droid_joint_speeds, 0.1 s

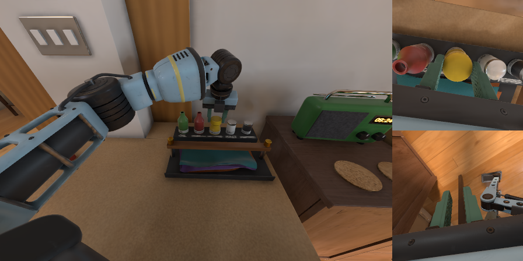R joints 141 111 -84 144 -78 104 -56, 269 -430 62, 1 0 -100, -100 -1 -1, 20. L joints 134 17 -84 66 80 -94 64, 685 122 95, 23 8 -97, 27 -96 -1, 44. Torso joints 228. Base. Head 22 38. Camera 248 32 379, 73 29 -62, 37 -93 0

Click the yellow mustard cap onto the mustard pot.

[0.00, 0.00, 0.00, 0.00, 0.00, 0.00, 0.00, 0.82, -0.02, 0.03, 0.00, 0.06, -0.01, 0.01, 0.03, 0.69, 0.000, 0.000, 0.000, 0.00, 0.00, 0.00]
